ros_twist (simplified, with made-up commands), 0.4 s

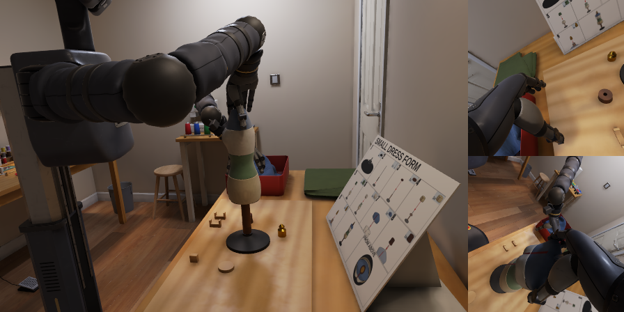R 438 -79 1153, 1 3 -100, -13 99 3, 96, tips 15 -14 121, 21 111 121, 4 114 121, -12 107 122, -29 105 102. L 463 174 942, -1 -11 -99, -100 9 0, 96, tips 15 10 123, 21 -104 125, 4 -104 125, -13 -105 122, -28 -103 103. Base. Camera 394 -878 1270, 3 97 -25, 100 -5 -8

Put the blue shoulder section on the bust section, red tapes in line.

right_twist: {linear: {x: 0.000, y: 0.000, z: 0.000}, angular: {x: 0.00, y: 0.00, z: 0.00}}
right_gripper: {position: 0.096}
right_thumb: {thumb_x: 0.002, thumb_y: -0.009, thumb_z: -0.002}
right_index: {index_x: 0.005, index_y: 0.008, index_z: -0.003}
right_middle: {middle_x: -0.003, middle_y: 0.014, middle_z: 0.000}
right_ring: {ring_x: 0.000, ring_y: 0.000, ring_z: 0.000}
right_little: {little_x: 0.000, little_y: 0.000, little_z: 0.000}
left_twist: {linear: {x: -0.007, y: -0.073, z: -0.038}, angular: {x: 0.00, y: 0.00, z: -0.02}}
left_gripper: {position: 0.075}
left_thumb: {thumb_x: 0.000, thumb_y: -0.040, thumb_z: 0.002}
left_index: {index_x: 0.000, index_y: 0.030, index_z: 0.002}
left_middle: {middle_x: 0.000, middle_y: 0.030, middle_z: 0.000}
left_ring: {ring_x: 0.000, ring_y: 0.027, ring_z: 0.000}
left_little: {little_x: 0.001, little_y: 0.022, little_z: 0.010}
cmd_vel: {linear: {x: 0.000, y: 0.000}, angular: {z: 0.000}}
